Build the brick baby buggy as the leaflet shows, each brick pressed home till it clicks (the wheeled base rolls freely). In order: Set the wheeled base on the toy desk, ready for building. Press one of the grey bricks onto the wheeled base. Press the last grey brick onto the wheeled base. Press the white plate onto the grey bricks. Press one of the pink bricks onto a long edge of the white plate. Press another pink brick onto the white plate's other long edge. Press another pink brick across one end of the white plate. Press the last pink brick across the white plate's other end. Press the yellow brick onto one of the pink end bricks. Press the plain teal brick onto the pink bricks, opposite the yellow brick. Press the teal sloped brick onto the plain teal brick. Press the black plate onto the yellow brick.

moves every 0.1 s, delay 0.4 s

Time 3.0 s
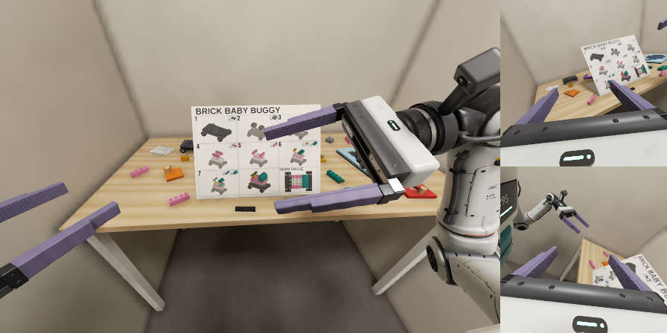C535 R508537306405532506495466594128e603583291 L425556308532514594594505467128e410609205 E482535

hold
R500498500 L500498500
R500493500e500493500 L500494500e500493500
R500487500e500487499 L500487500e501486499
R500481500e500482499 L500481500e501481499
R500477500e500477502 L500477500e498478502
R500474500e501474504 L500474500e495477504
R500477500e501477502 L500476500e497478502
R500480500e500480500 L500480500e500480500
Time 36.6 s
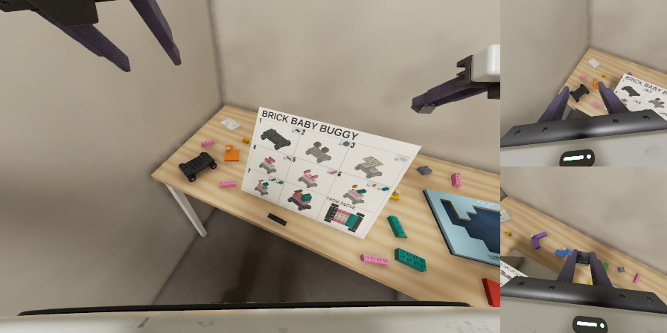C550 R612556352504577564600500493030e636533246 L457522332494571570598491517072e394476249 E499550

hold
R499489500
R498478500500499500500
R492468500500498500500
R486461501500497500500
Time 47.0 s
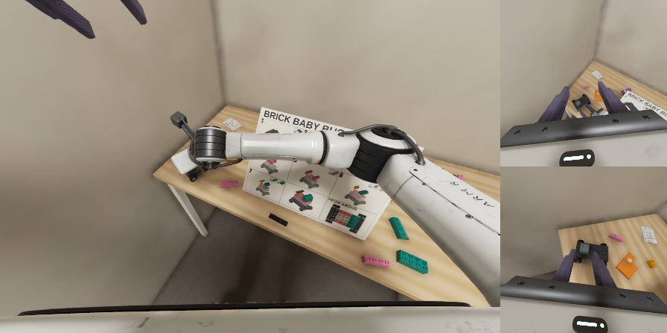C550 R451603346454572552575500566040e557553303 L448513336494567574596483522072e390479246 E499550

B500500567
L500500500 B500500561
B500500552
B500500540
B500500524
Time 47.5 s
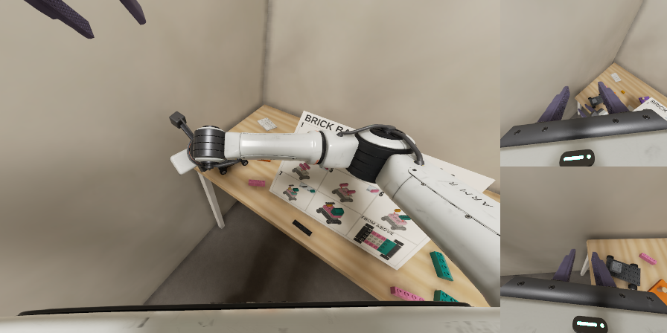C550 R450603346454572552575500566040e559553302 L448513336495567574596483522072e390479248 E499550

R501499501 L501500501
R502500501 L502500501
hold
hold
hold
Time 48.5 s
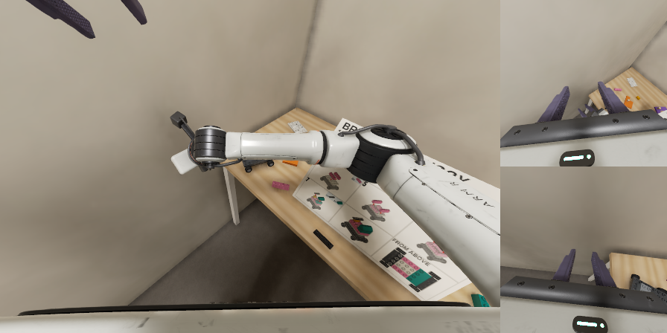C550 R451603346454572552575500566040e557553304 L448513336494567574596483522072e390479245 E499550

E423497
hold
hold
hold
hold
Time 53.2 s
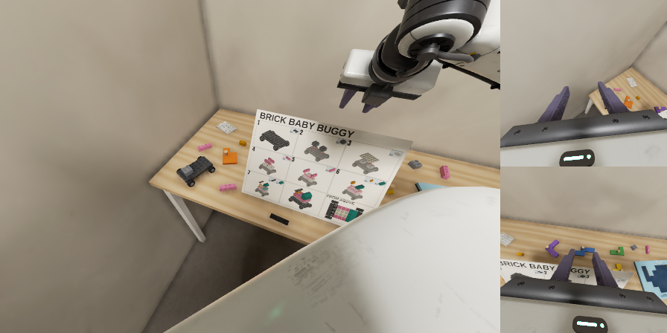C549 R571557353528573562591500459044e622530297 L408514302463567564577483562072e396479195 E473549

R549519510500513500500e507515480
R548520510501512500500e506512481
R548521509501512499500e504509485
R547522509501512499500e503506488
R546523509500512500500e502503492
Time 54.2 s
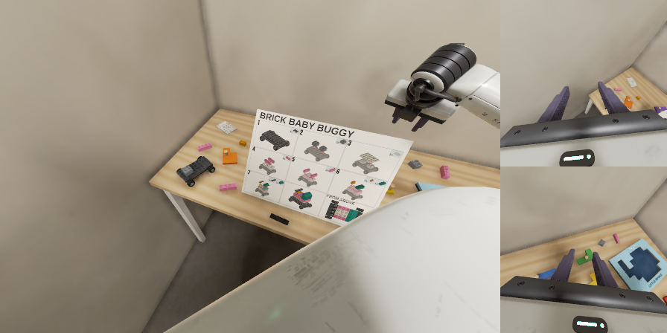C549 R626578364555573541561499421044e631546276 L408514302462567564577483562072e396479195 E473549

R540533507500511500500
R537535506500510500500
R535536505501510501500
R531536505501509501500
R525534505501507500500
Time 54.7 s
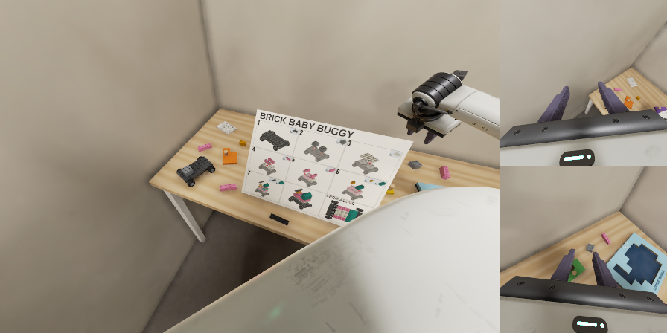C549 R651594367563573528541499409044e630545277 L408514302462567564577483562072e396479195 E473549

R517528504501505500500
R509520504501503501500
R504510503
hold
hold
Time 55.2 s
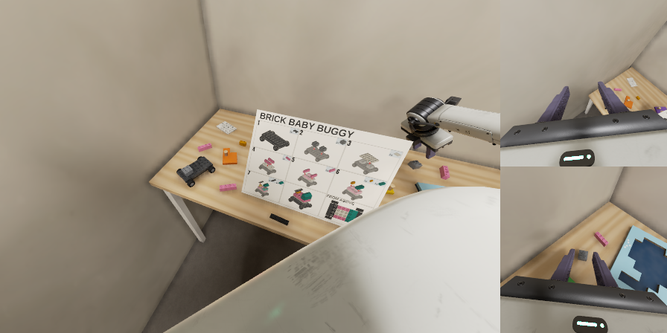C549 R670614369567573516524499403044e627540288 L408514302462567564577483562072e396479195 E473549

R499500500
R500502500
R505513501500501500500
R510523502
R510524501500501500500
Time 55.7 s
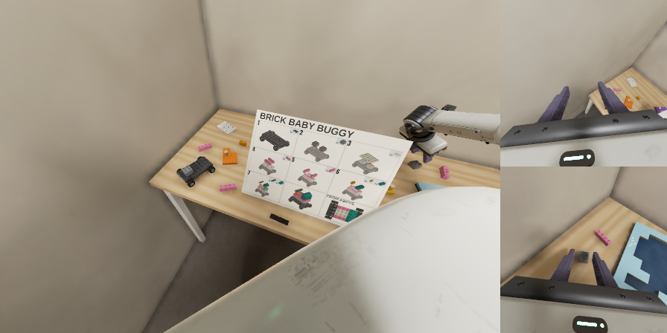C549 R673620370567573515521500402044e625538292 L408514302462567564577483562072e396479195 E473549

R508520501e491505513 Le500500500
R505513500e495507507
R503508499
R501503501
hold
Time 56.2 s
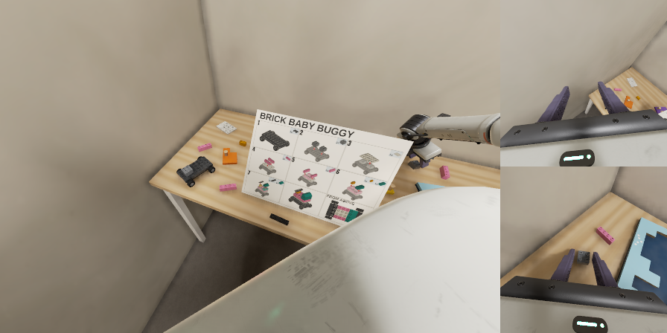C549 R677628370567573513520500402044e621538299 L408514302462567564577483562072e396479195 E473549

hold
R500500500500500500460
R500500500500500500460
R500500500500500500460
hold
R500500500500500500465
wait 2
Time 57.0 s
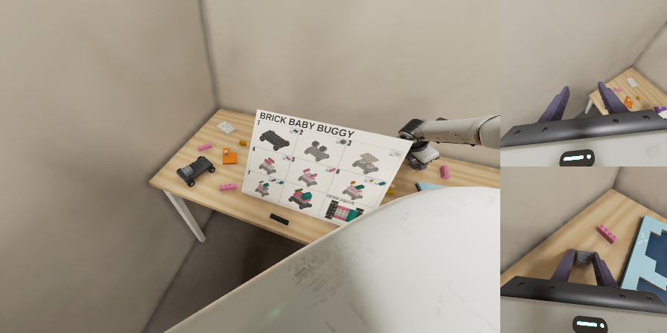C549 R678631371567573514520500402044e619539301 L408514302462567564576483562072e396479195 E473549

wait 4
R499489500
R499477500500498500500
R497465500500495500500
R493457500500492500500
R487453500500489500500e520498462
R481451499500487500500
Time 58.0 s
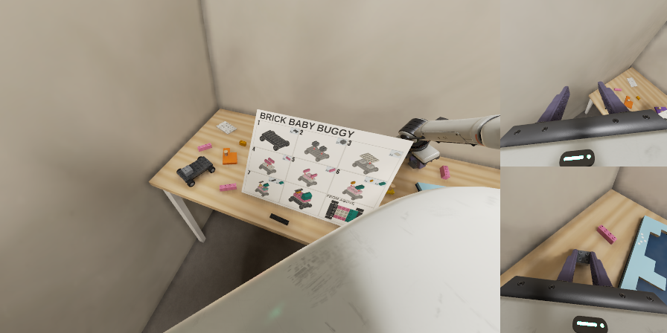C549 R678630371567573514520500402030e620539300 L408514302462567564577483562072e396479195 E473549

R476452499500485499500
R471454499500484499500
R466458498500483500500
R462461497500483500500
R458464496499482500500e503505481
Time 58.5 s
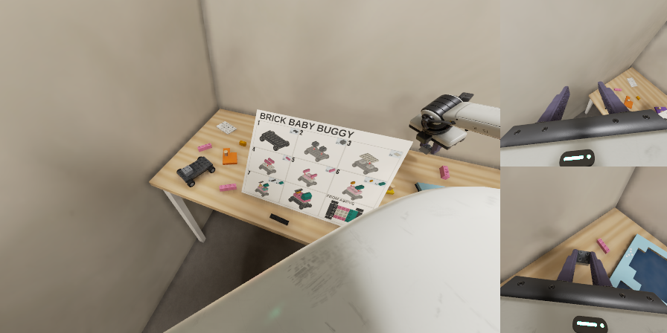C549 R672607370563574525536500407030e630538281 L408514302462567564576483562072e396479195 E473549

R455467496499482500500
R453471497500482500500
R451473497500482500500
R450476496499482501500e500503496
R448478496499482501500e500503500
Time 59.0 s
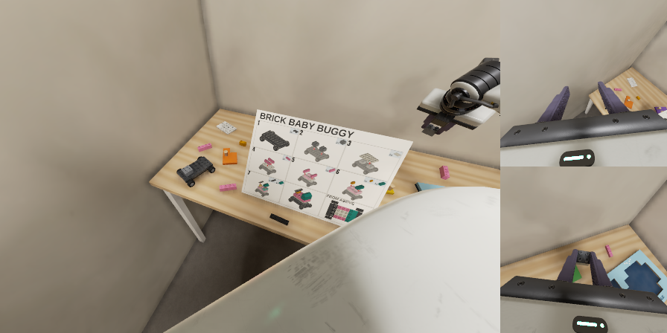C549 R653583369553573544564500423030e633539266 L408514302462567564576483562072e396479195 E473549

R446480496499482500500e500500503
R445482495499483500500e499502509
R445483496500484501500
R445486496500484501500
R445488496499484500500
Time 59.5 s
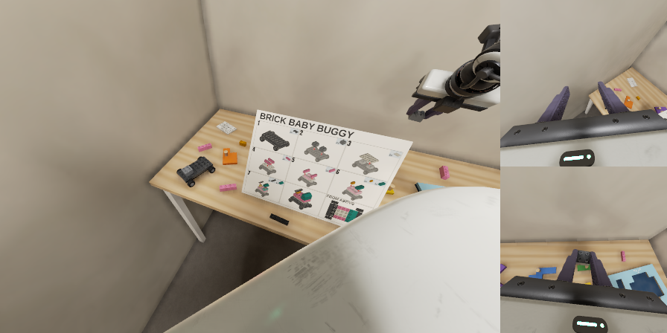C549 R626568367535573559586500449030e634540262 L408514302462567564576483562072e396479195 E473549

R444489496499485500500
R444491496500485501500
R444493496500485501500
R444494497500486500500
R444496497500487500500
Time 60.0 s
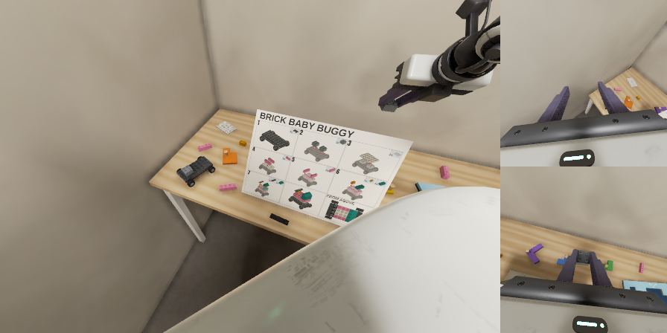C549 R596559364516573567597499477030e633539269 L408514302462567564576483562072e396479195 E473549

R444497497500487501500
R444499497500487501500
R444501498500488500500
R444502498500488500500
R444504499500488501500e475490532
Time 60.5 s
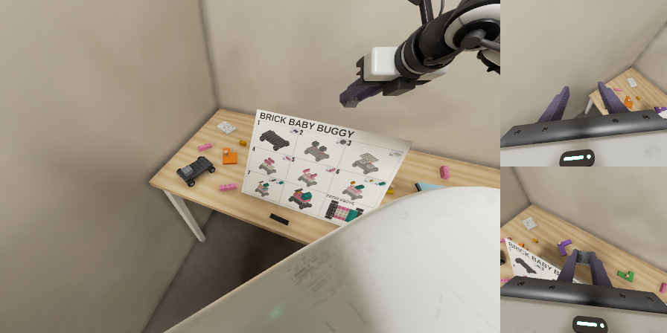C549 R565555362498573568600499504030e628535284 L408514302462567564576483562072e396479195 E473549

R445505499500489501500e475489530
R446507500500489500500
R446510500500489500500
R446512501500490501500
R447513501500491501500
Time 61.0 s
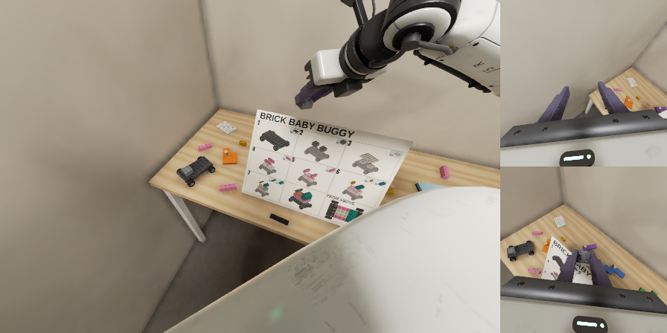C549 R534556361482573566596500527030e616531304 L408514302462567564576483562072e396479195 E473549

R447516502500491500500
R448518503501491500500
R450520503501491501500e466505516
R452523504500492501500e467505513
R453526505500493501500
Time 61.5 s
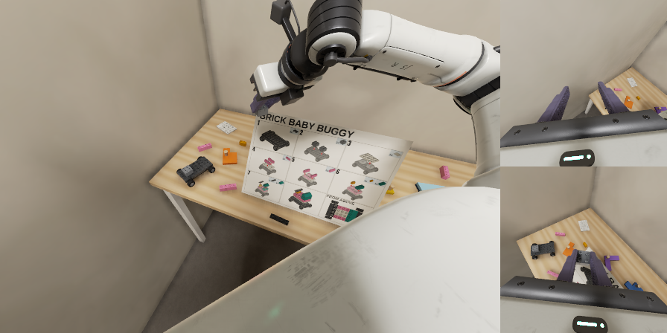C549 R504562361470574561590500545030e598528321 L408514302462567564576483562072e396479195 E473549

R455529505500493501500
R458532506501493501500
R462536507501493500500
R466540507500494500500
R470543506500495501500e477519501
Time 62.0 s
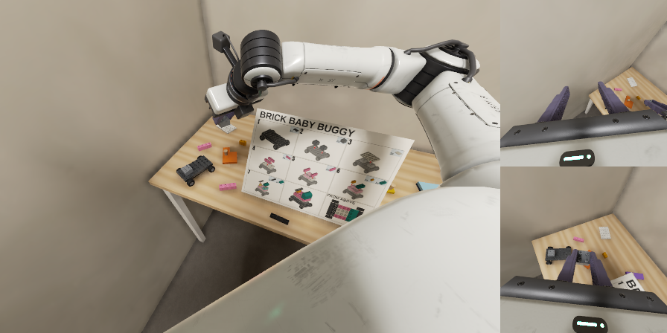C549 R476573363461574555582500558030e577530330 L408513302462567564576483562072e396479195 E473549

R477544506501496501500e481514500
R484543505501497500500e485514499
R490538503500497500500
R495531502
R498523502500499501500
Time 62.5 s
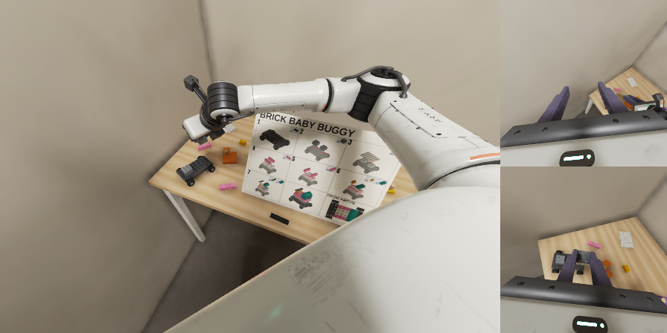C549 R455594366455574550574500567030e561541332 L408513302462567564577483562072e396479195 E473549

R500516501
R501509500
hold
hold
hold
